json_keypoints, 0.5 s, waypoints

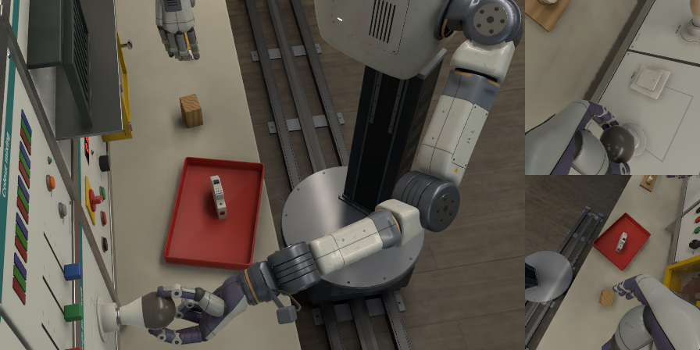R 292 -326 249, -43 -19 -88, 67 59 -45, 96, tips 15 -12 123, 21 106 124, 4 106 125, -13 107 122, -28 104 102. L 814 66 245, 59 -75 30, -54 -9 84, 51, tips 14 -9 125, 24 -76 125, 6 -76 126, -11 -43 56, -22 -42 51. Base. Camera 1072 468 1225, -47 -36 -81, -61 79 0
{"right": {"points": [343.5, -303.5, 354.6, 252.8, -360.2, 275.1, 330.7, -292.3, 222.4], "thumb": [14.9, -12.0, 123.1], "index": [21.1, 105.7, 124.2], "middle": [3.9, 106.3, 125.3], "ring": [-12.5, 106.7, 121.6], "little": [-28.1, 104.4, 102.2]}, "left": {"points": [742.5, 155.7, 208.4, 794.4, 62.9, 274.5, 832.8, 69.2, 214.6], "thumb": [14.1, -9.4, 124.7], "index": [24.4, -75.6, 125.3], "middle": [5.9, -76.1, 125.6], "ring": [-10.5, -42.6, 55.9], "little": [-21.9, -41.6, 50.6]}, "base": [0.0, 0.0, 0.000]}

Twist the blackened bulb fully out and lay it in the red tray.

{"right": {"points": [342.7, -303.7, 354.8, 252.0, -360.4, 275.3, 329.9, -292.5, 222.6]}, "left": {"points": [711.3, 126.3, 215.4, 812.4, 84.0, 271.6, 807.0, 49.9, 227.9], "thumb": [17.2, -30.2, 122.6], "index": [23.1, -64.1, 123.3], "middle": [5.5, -63.5, 122.4], "ring": [-10.8, -42.8, 55.6], "little": [-21.5, -41.6, 50.5]}, "base": [0.0, -0.1, 0.000]}
